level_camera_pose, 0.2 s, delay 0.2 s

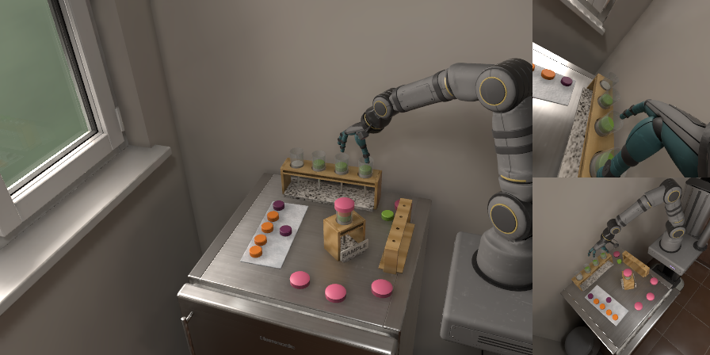R 189 732 1197, 0 100 0, -57 0 82, 81, tips 8 -5 104, 18 84 105, 4 113 98. Base. Camera 906, -5 55 83, 100 8 0
R547683549500600500443500582081t500500500i500500500m500500500 B500500500

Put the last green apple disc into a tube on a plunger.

R560678537500600499466501594052t504515501i500488500m500460507
